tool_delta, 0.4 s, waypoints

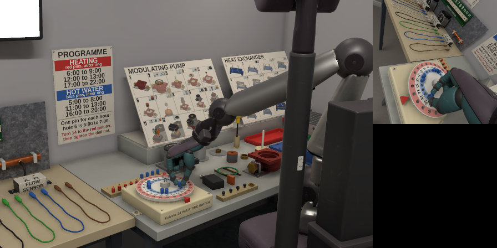R -11 510 1160, 0 100 0, -97 0 23, 0, tips 15 38 124, 17 58 125, 6 45 63, -10 42 56, -22 41 51. Base. Camera 585, 0 28 96, 100 -1 0

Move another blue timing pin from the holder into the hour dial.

R500500502500500500501t502509497i501490496m500500500r500501500l500500500
